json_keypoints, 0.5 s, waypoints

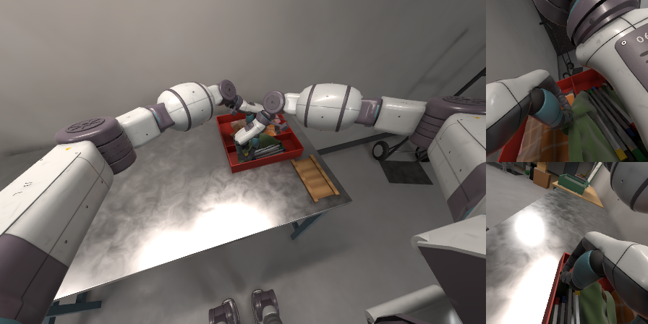R 599 -146 77, -17 2 -98, 6 100 1, 0, tips 23 49 152, 26 68 154, 9 55 78. L 737 -244 81, -18 -16 -97, -14 98 -13, 0, tips 20 -48 151, 25 -66 153, 8 -56 79. Base. Head -14 54. Camera 163 -18 674, 56 -14 -81, -25 -97 0
{"right": {"points": [619.4, -148.8, 194.9, 598.2, -156.0, 76.6, 599.4, -136.1, 76.8], "thumb": [22.7, 48.9, 151.9], "index": [25.8, 67.5, 153.5], "middle": [9.0, 55.4, 78.4]}, "left": {"points": [758.0, -224.6, 197.4, 735.2, -233.7, 79.5, 738.0, -253.3, 82.2], "thumb": [19.9, -48.0, 151.5], "index": [25.3, -66.3, 153.3], "middle": [8.5, -55.8, 78.7]}, "base": [0.0, 0.0, 0.000], "head": [-0.250, 0.951]}

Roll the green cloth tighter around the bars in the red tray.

{"right": {"points": [618.2, -146.2, 200.2, 597.9, -153.9, 81.7, 599.0, -133.9, 81.9], "thumb": [25.3, 76.0, 139.5], "index": [29.8, 40.7, 140.4], "middle": [9.1, 54.8, 78.9]}, "left": {"points": [757.3, -223.4, 197.4, 734.4, -232.5, 79.5, 737.3, -252.1, 82.2], "thumb": [24.8, -75.5, 139.8], "index": [30.0, -40.7, 141.0]}, "base": [0.0, 0.1, 0.000], "head": [-0.248, 0.951]}
